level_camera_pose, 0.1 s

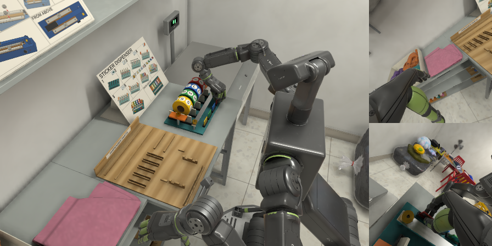R 178 966 1233, 2 100 -2, 93 -3 -36, 6, tips 16 35 124, 24 57 125, 7 55 126, -10 41 60, -22 40 55. L -49 772 378, 1 100 0, 95 -1 -31, 96, tips 15 12 123, 21 -106 124, 4 -106 125, -13 -107 122, -28 -104 102. Base. Camera 1792, 0 68 73, 100 0 0
R544742558502600498593497464006t500500500i500500500m500500500r500500500l500500500 L488693344501600500595499469096t500500500i500500500m500500500r500500500l500500500 B500500500

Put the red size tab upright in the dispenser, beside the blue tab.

R544741558502600498593497464015t500497500i500504500m500506500r500499504l501499503
